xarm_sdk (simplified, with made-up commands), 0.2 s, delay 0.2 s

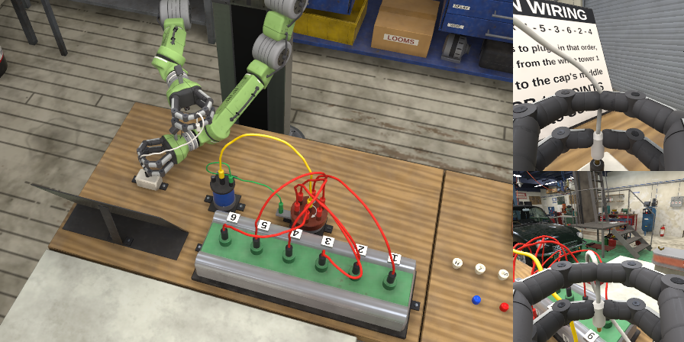R 636 95 1162, 77 64 0, 64 -77 0, 0, tips 19 -6 129, 18 4 129, -18 10 128, -18 -11 129. L 638 -112 927, 76 -65 2, -65 -76 0, 0, tips 19 6 130, 18 -4 130, -18 -10 128, -18 10 128. Base. Camera 1536 554 2252, -58 -20 -79, -30 96 -2
right.set_servo_cartesian([635.6, 94.7, 1161.6, 156.6, -89.8, 63.2])
right.set_gripper_position(0)
right.move_thumb(19.2, -5.9, 129.0)
right.move_index(18.4, 4.4, 129.1)
right.move_middle(-18.4, 10.3, 128.3)
right.move_ring(-18.4, -10.5, 128.6)
left.set_servo_cartesian([638.4, -111.6, 926.8, 6.1, -88.8, 133.6])
left.set_gripper_position(0)
left.move_thumb(18.9, 6.1, 130.4)
left.move_index(18.4, -4.4, 130.2)
left.move_middle(-18.4, -10.1, 128.3)
left.move_ring(-18.4, 10.2, 128.3)
base.move(0.0, 0.0, 0.0)

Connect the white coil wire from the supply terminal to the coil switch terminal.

right.set_servo_cartesian([635.9, 94.7, 1161.3, 165.1, -89.8, 54.8])
right.move_thumb(18.2, 18.8, 107.4)
right.move_index(18.4, -30.1, 93.3)
right.move_middle(-18.4, -23.9, 96.1)
right.move_ring(-18.4, 24.5, 96.1)
left.set_servo_cartesian([637.8, -111.1, 919.4, 8.3, -89.0, 131.4])
left.move_thumb(18.1, -19.9, 105.8)
left.move_index(18.4, 31.5, 90.5)
left.move_middle(-18.4, 25.7, 96.0)
left.move_ring(-18.4, -25.8, 95.3)
base.move(0.0, 0.1, 0.0)
